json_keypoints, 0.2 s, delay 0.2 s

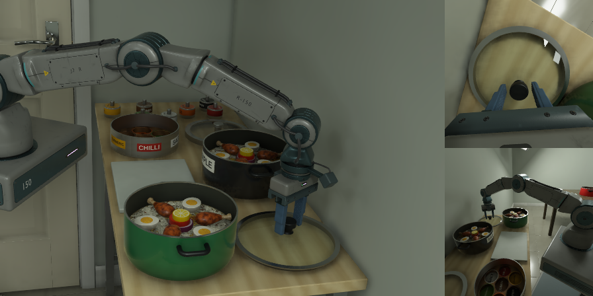R 764 15 47, 0 0 -100, -48 -88 0, 51. Base. Camera 886 -1059 668, -23 89 -39, 96 28 7
{"arm": {"points": [764.7, 14.9, 166.7, 781.3, 46.5, 46.8, 747.4, -15.6, 46.6]}, "base": [0.0, 0.0, 0.000]}

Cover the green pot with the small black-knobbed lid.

{"arm": {"points": [764.5, 14.8, 167.4, 774.5, 34.2, 47.5, 754.0, -3.3, 47.3]}, "base": [-0.1, 0.0, 0.000]}
